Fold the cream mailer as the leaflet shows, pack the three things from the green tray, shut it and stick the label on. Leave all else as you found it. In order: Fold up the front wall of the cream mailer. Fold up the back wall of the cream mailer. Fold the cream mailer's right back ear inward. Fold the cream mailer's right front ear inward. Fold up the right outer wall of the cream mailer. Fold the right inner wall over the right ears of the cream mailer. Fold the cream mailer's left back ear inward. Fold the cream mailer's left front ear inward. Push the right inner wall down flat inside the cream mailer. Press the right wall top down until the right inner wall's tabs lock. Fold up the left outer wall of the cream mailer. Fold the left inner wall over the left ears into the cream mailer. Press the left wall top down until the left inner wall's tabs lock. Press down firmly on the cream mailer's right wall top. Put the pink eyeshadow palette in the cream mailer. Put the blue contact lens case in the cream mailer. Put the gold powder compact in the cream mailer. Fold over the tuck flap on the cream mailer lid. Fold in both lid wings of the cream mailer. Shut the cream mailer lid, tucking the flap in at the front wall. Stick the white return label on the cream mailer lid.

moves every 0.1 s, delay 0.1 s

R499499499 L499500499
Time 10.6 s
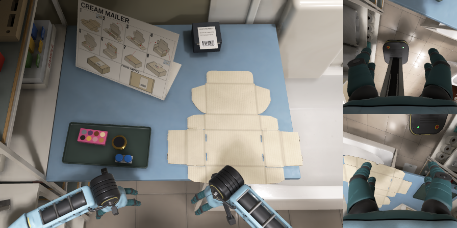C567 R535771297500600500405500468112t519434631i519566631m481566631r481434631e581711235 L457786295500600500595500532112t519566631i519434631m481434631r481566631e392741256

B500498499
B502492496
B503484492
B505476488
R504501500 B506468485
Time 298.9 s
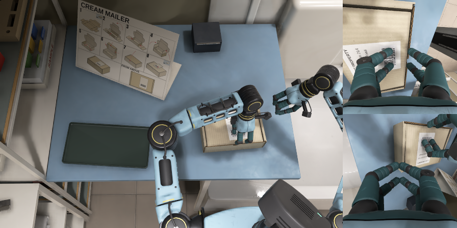C567 R598789384455589494412455489000t519492629i519506629m481506629r481492629e659776331 L564803362503598480512479403030t519523631i519477631m481477631r481523631e493757342

Rt500509496i500487493m500487493r500513493 Li500486502
Rt499517490i500476484m500475483r500525484
Rt499517490i500475483m500474482r500526483 Li500487502
Rt500510495i500484491m500483490r500516491 Li500488502
Rt500503499i500494497m500493496r500507497 Lm500487502
Rt500496502i500503502m500502501r500497501 Li500489502
Ri500504501m500503501
Ri500503501 Lm500488502
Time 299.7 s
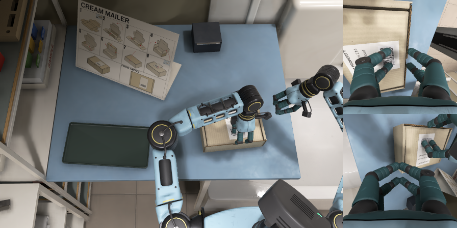C567 R598789384455589495412455489000t519492629i519505628m481506628r481493628e659776331 L564802362503598480512480403032t519523631i519475631m481475631r481523631e493757342

Rt500504499i500495498m500495498r500504498 Li500490502
Rt500513494i500482490m500482490r500518490
Rt500520488i500472481m500472480r500527481 Li500490502m500488502
Rt500514492i500479487m500479486r500521487 Li500491502
Rt500507497i500488494m500488493r500512494 Lm500489502
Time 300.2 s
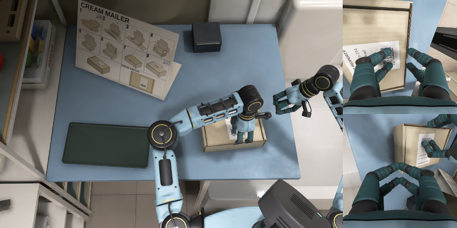C567 R598789385455589494412455489000t519493629i519504628m481505628r481494628e659776331 L564802362503598480512480403031t519523631i519475631m481476631r481523631e493757342

Rt500501500i500498499m500498499r500502499
Rt500497502i500503502m500503502r500496502 Li500491502
Rt500497501i500503501m500503501 Li500492502
hold
Rt500506497i500491495m500491495r500509496 Lm500489502
Rt500515492i500479487m500478487r500522487
Rt500519489i500473481m500473481r500528481 Li500492502
Rt500512494i500482489m500481489r500519489 Lm500489502
Rt500505497i500491495m500491495r500509495 Li500493502
Rt500499501i500501501m500501501r500500501
Rt500497502i500504502m500503502r500497502
Rm500503501r500497501 Lm500489502
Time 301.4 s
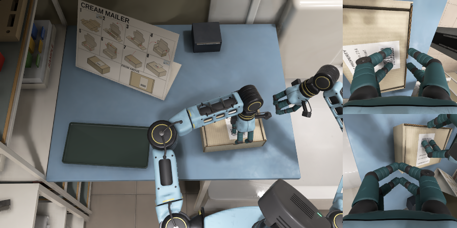C567 R598789385455589494412455489000t519492629i519504627m481505628r481493628e659776331 L564803362503598480512480403031t519523631i519476631m481477631r481523631e493757342

Rt500499500r500499500 Li500493502
Rt500508496i500489494m500488494r500512494
Rt500517491i500477485m500476485r500524485 Li500494502m500490502
Rt500519489i500473481m500473481r500527481
Rt500512494i500482489m500481488r500519489
Rt500505498i500492496m500491495r500509496
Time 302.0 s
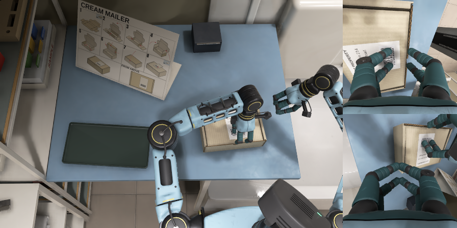C567 R598789385455589494412455489000t519493629i519504627m481505628r481493628e659776331 L564803362503598480512480403031t519523631i519476631m481477631r481523631e493757342

Rt500498501i500501501m500500501r500500501
Rt500496502i500504502m500504502r500497502 L498506499t500506500i500488502m500483502r500505500
R501497498t500492502i500509502m500509502r500492502 L498501499i500487502m500482501r500506500
R503494496t500485502i500518503m500517502r500484502 L498495499500500500500i500486502m500481501e499494499
R504491494t500482501i500521502m500521502r500480502 L498486498506501497500i500487501m500483501
R504490493r500485501e507493496 L497478495513501494500i500491500m500489500
R503491492t500494500m500509500r500492500e508492495 L496475493515501493500i500502499m500503500
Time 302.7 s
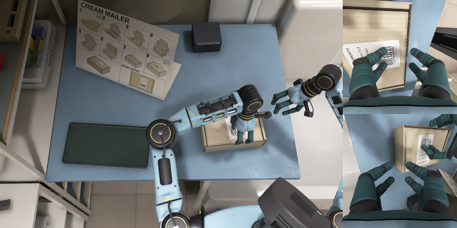C567 R599787384455589494412455489031t519475631i519523631m481523631r481477631e660776331 L564800362505599484511483402049t519529631i519464633m481460632r481529631e492755341

R503493493t500499500i500503500m500503500r500498500e507491496 L494478493514500492500i500507499m500510499
R502495495t500501500i500499500 L494481495511499492500i500508499m500511499
R502496497500501500500i500499500m500499500r500501500 L494483496510499492500i500505499m500508499
R502496496t500501500i500499500 L494484495510498493500
R502495496t500501500i500499500m500498500r500501500 L494484493510498493500
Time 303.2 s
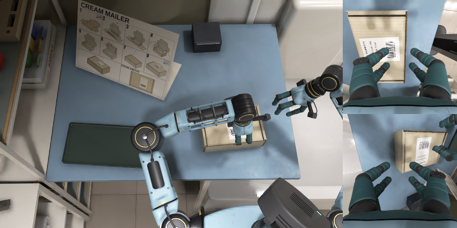C567 R601785382455589495412455490038t519473631i519527631m481528631r481473631e663773329 L562791360516599504511502401043t519529631i519470632m481469631r481529631e482750338

R502494495t500501500r500501500 L494484492510498493500
R502495495 L495483492510498492500
R502495496t500501500r500501500 L494484491510497492500
R502495496i500499500m500499500r500501500 L495485489510497492500
R502495496r500501500 L495486488510497493500
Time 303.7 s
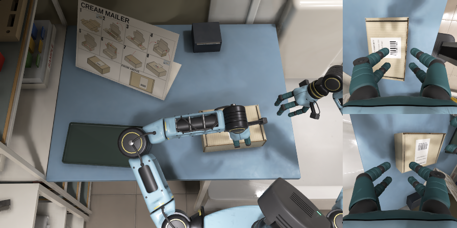C567 R602783380455589495412455490036t519474631i519526631m481526631r481474631e664772328 L560783357527594521516517403042t519529631i519471631m481471631r481529631e473749334

R502495496 L495486488509497493500
L496490491506498495500
hold
hold
hold
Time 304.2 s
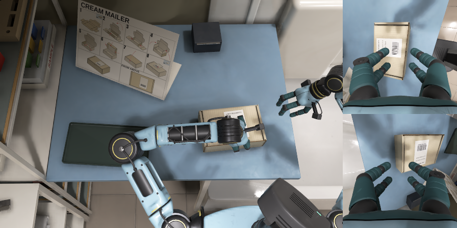C567 R602781379455589495412455490035t519474631i519526631m481526631r481474631e665772328 L559779354533589531520525405042t519529631i519471631m481471631r481529631e467748330

L500500499
hold
hold
R500500498
R500499497 L500500499
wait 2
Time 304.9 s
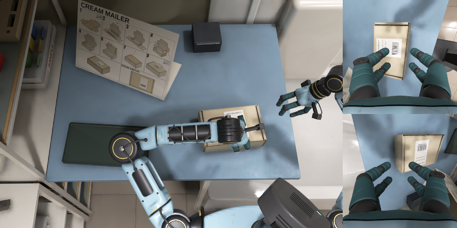C567 R603781379455589495412455490035t519474631i519526631m481526631r481474631e665772328 L559779354533589531520525405042t519529631i519471631m481471631r481529631e467748330

R499500499
hold
hold
hold
hold
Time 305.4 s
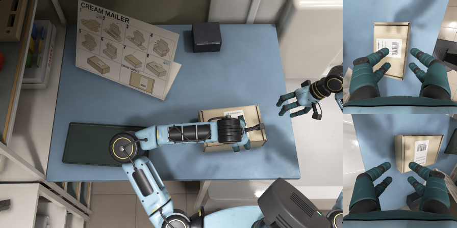C567 R603781379455589495412455490035t519474631i519526631m481526631r481474631e665772328 L559779354533589531520525405042t519529631i519471631m481471631r481529631e467748330

hold
hold
hold
hold
hold
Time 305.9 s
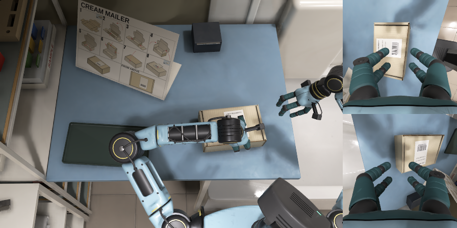C567 R603781379455589495412455490035t519474631i519526631m481526631r481474631e665772328 L559779354533589531520525405042t519529631i519471631m481471631r481529631e467748330

done
